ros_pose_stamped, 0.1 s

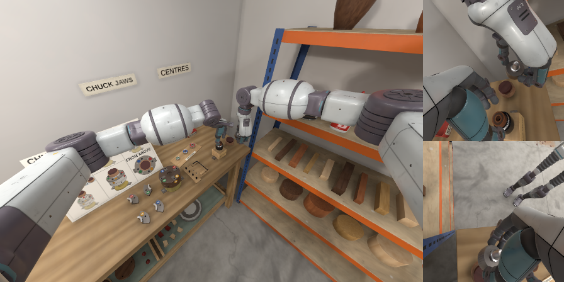R 824 -146 131, 55 15 -82, -82 -10 -57, 41, tips 21 26 153, 34 88 154, 9 88 154. L 775 -29 132, 0 0 -100, -95 30 0, 46, tips 22 -24 153, 34 -91 154, 9 -91 154. Base. Head 2 40. Camera 154 3 643, 76 2 -65, 3 -100 0
right_pose: {position: {x: 0.8236, y: -0.1465, z: 0.1310}, orientation: {x: -0.721, y: 0.625, z: -0.166, w: 0.250}}
right_gripper: {position: 0.0412}
right_thumb: {thumb_x: 0.0208, thumb_y: 0.0261, thumb_z: 0.1530}
right_index: {index_x: 0.0343, index_y: 0.0876, index_z: 0.1542}
right_middle: {middle_x: 0.0089, middle_y: 0.0877, middle_z: 0.1544}
left_pose: {position: {x: 0.7750, y: -0.0285, z: 0.1322}, orientation: {x: 0.591, y: -0.806, z: 0.001, w: 0.002}}
left_gripper: {position: 0.0463}
left_thumb: {thumb_x: 0.0216, thumb_y: -0.0244, thumb_z: 0.1528}
left_index: {index_x: 0.0336, index_y: -0.0909, index_z: 0.1544}
left_middle: {middle_x: 0.0093, middle_y: -0.0913, middle_z: 0.1543}
base: {forward: 0.0000, left: 0.0000, turn_left: 0.000}
head: {pan: 0.027, tilt: 0.705}

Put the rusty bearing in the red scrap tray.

right_pose: {position: {x: 0.8233, y: -0.1467, z: 0.1321}, orientation: {x: -0.721, y: 0.624, z: -0.167, w: 0.250}}
right_gripper: {position: 0.0265}
right_thumb: {thumb_x: 0.0232, thumb_y: 0.0487, thumb_z: 0.1480}
right_index: {index_x: 0.0320, index_y: 0.0750, index_z: 0.1513}
right_middle: {middle_x: 0.0084, middle_y: 0.0752, middle_z: 0.1505}
left_pose: {position: {x: 0.7750, y: -0.0284, z: 0.1185}, orientation: {x: 0.591, y: -0.806, z: 0.002, w: 0.001}}
left_gripper: {position: 0.0460}
left_thumb: {thumb_x: 0.0213, thumb_y: -0.0241, thumb_z: 0.1529}
left_index: {index_x: 0.0341, index_y: -0.0910, index_z: 0.1545}
left_middle: {middle_x: 0.0095, middle_y: -0.0910, middle_z: 0.1545}
base: {forward: 0.0001, left: 0.0001, turn_left: 0.000}
